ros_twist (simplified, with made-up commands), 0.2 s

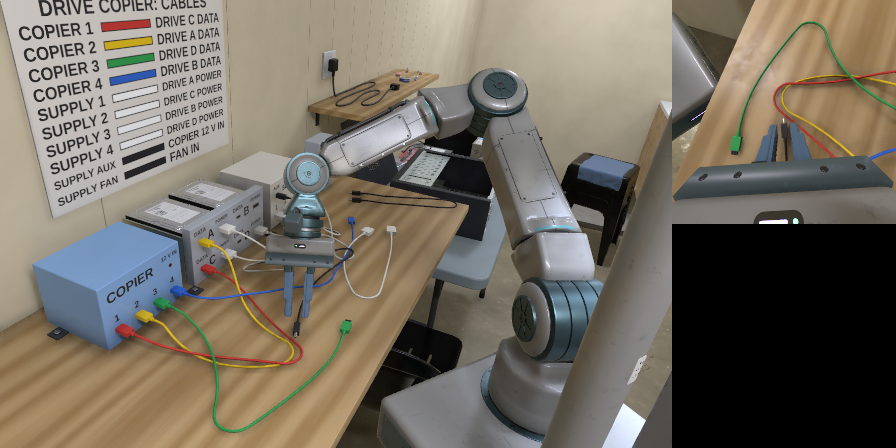R 332 287 44, -40 23 -89, 51 86 0, 18. Base. Camera -248 565 548, 76 -45 -47, -48 -88 6

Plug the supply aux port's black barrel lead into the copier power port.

twist: {linear: {x: -0.008, y: -0.008, z: -0.080}, angular: {x: 0.00, y: 0.00, z: 0.00}}
gripper: {position: 0.018}
cmd_vel: {linear: {x: 0.000, y: 0.000}, angular: {z: 0.00}}
